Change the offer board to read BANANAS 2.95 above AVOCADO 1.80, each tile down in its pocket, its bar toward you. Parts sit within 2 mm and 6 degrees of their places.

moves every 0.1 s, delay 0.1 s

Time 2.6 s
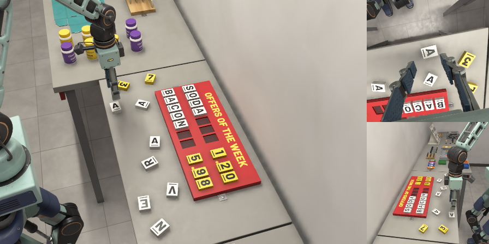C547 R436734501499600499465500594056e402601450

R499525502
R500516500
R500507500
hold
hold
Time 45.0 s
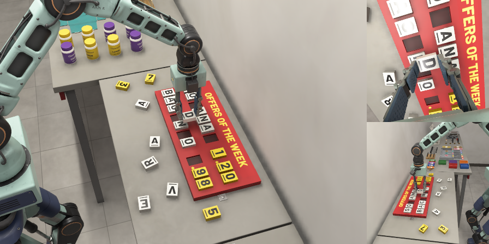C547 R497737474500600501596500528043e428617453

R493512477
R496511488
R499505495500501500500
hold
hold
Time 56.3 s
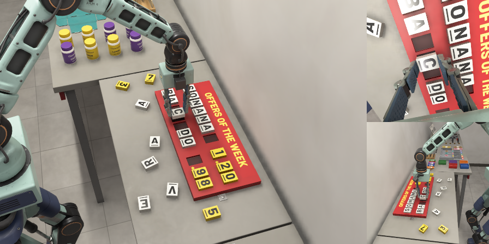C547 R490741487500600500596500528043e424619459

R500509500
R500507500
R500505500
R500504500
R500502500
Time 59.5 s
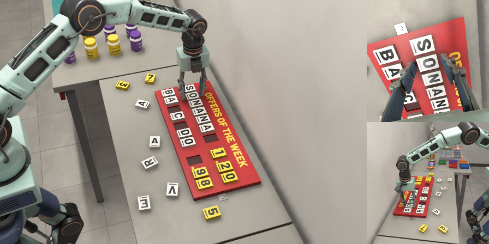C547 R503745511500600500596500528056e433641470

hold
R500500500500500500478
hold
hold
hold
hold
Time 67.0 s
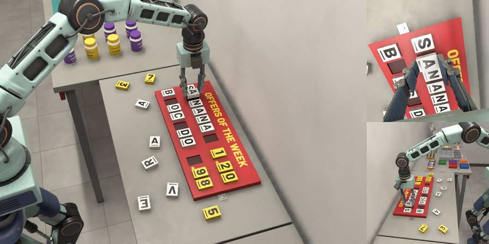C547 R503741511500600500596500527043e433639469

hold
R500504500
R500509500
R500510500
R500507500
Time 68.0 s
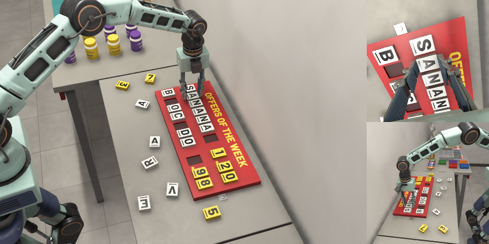C547 R503745511500600500596500527043e433641470

hold
hold
hold
R500499500
R500493500
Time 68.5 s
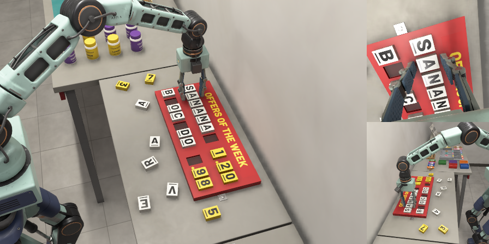C547 R503746511500600500596500527056e433641470

R500487501
R499484504
R498485508
R495491516
R494497522
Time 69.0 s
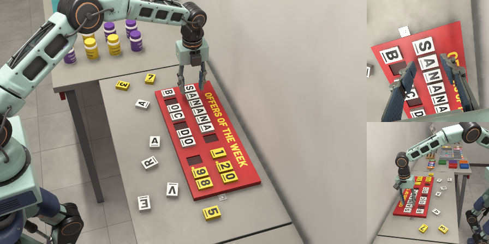C547 R502739515500600500596500527056e432639470

R494503520
R497505512
R499504505
hold
hold
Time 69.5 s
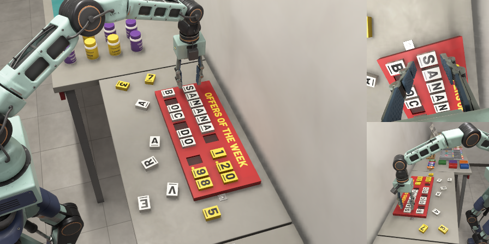C547 R500740521500600500596500527056e432643473

hold
R500505500
R500511500
R500513500
R500511500
R500506500
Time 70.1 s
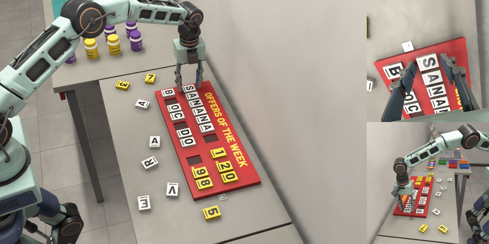C547 R500745521500600500596500527056e432645474

hold
hold
R500500500500499500478
hold
hold
hold
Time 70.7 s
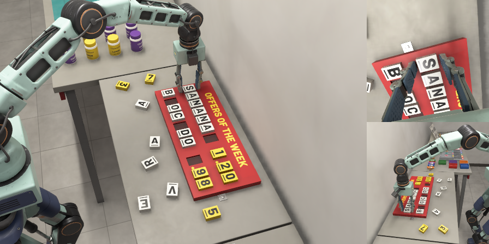C547 R500745521500600500596500528044e432645474

hold
hold
R500499500
R500494500
R500487499
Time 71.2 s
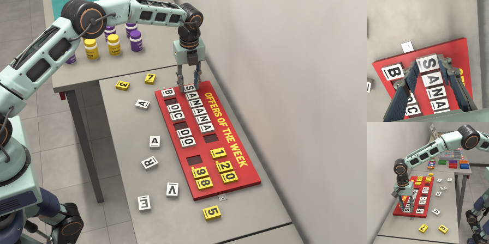C547 R500744521500600500596500528043e432645473

R502479494
R504475487
R507480474
R510489463
R513496455
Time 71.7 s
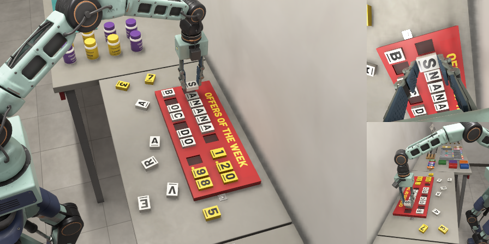C547 R504734508500600501596500528043e432635468

R515498451
R515499448499501500500
R515500448
R515501448
R515502449
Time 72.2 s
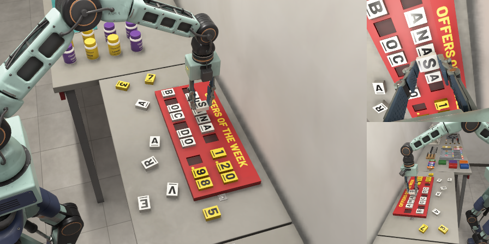C547 R512734480500600500596500527043e436628456

R513505452
R511509459
R509513471
R505515483
R502510493
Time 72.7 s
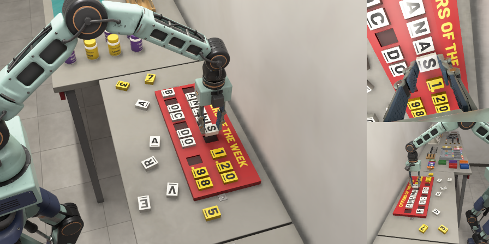C547 R517740464500600500596500527043e441628449

hold
hold
R500505500
R500510500500499500500
R500510500
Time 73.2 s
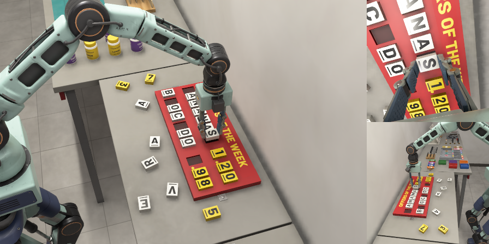C547 R517743464500600500596500528043e442629449

R500507501
R500505501
R500504500
R500503500
hold
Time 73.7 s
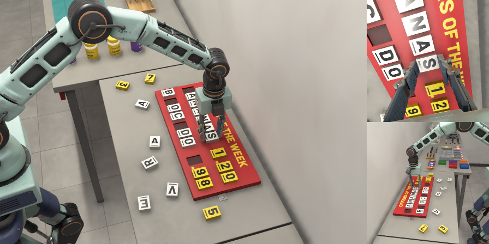C547 R517745464500600500596500528043e443630449

hold
R500501500500500500513
hold
hold
hold
R500496500
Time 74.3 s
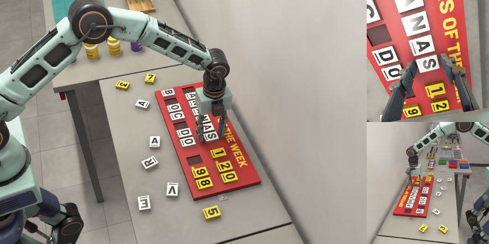C547 R517746464500600500596500528056e443630449

R500490500
R501485496
R503483490
R506486479
R510494465
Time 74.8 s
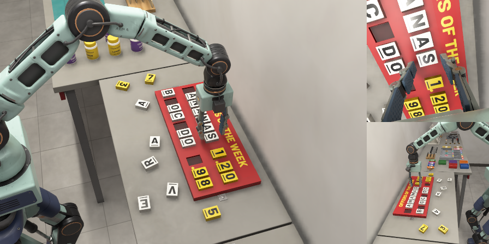C547 R518739461500600500596500528056e442627446

R511501462
R508505472
R504505486
R502503495
hold
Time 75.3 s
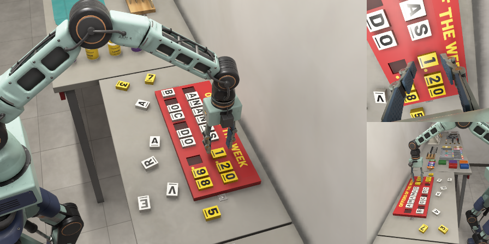C547 R522740447500600501596500528056e445628441

hold
R500505501
R500511500
R500513500
R500511500
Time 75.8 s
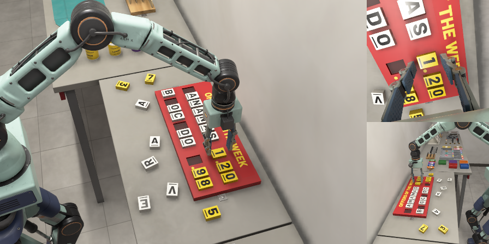C547 R522743447500600500596500528056e446629441

R500506500
hold
hold
R500500500500500500478
hold
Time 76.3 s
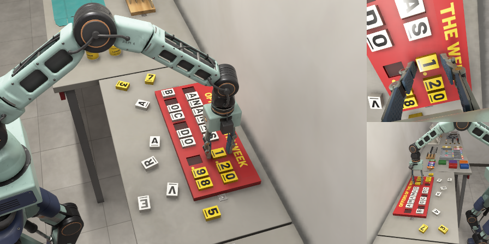C547 R522745447500600500596500528055e446630441

hold
hold
hold
hold
R500499501
R500494501
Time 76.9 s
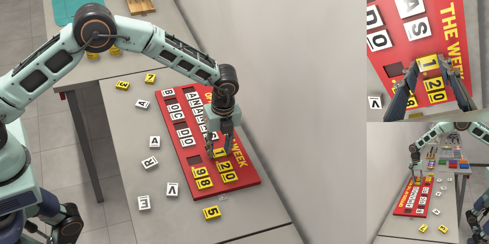C547 R522745447500600500596500528043e446630441

R499488500
R493483498
R484482495
R468488490
R457498487
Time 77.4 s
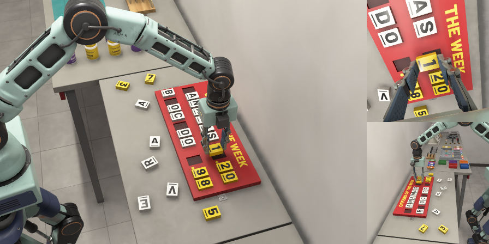C547 R514738445500600500596499528043e440621440

R464506489
R477509493
R490507497
hold
hold
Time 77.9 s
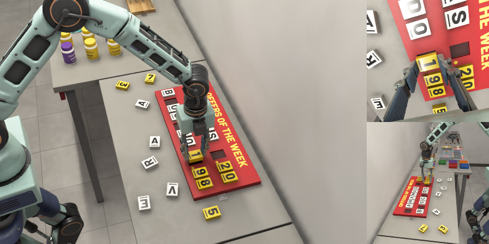C547 R503741441500600500596500528043e435615439

hold
R500505500
R500509500
R500509500
R500507500
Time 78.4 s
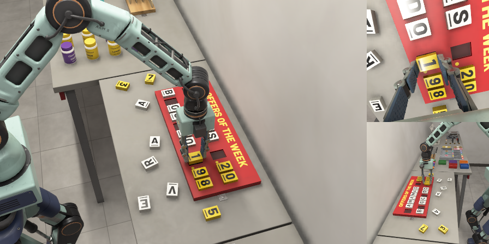C547 R503744442500600500596500528043e436616439

R500506500
R500505500
hold
hold
R500501500500500500513
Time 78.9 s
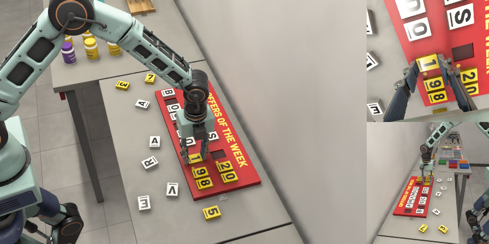C547 R503745441500600500596500528043e437617439

hold
hold
hold
R500499500
R500493500
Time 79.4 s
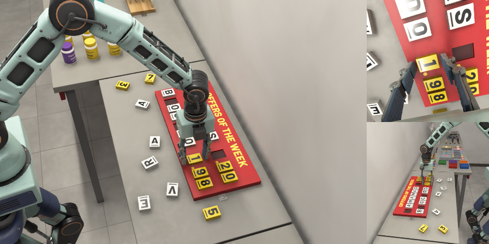C547 R503745441500600500596500528056e437617439

R501486500
R505483498
R512483496
R524488492
R534495488
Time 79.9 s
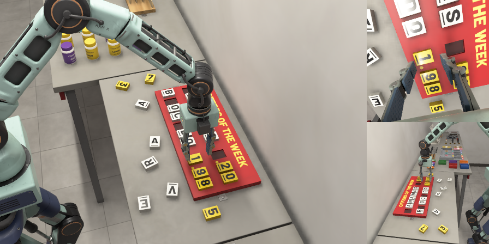C547 R509737440500600500596500528056e437617438

R539501486
R538503488
R529506491
R517508494
R507505498
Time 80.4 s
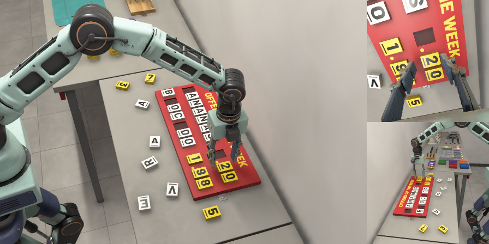C547 R525740434499600500596500528056e448628435

R502501499
hold
hold
R500505500
R500511500
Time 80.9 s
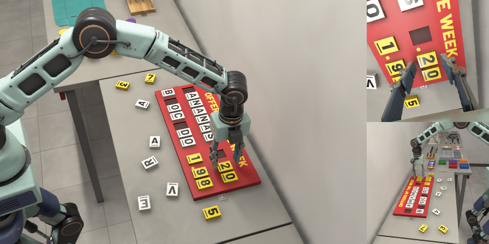C547 R526741434500600500596500528056e448629434

R500513500
R500510500
R499506500
hold
hold
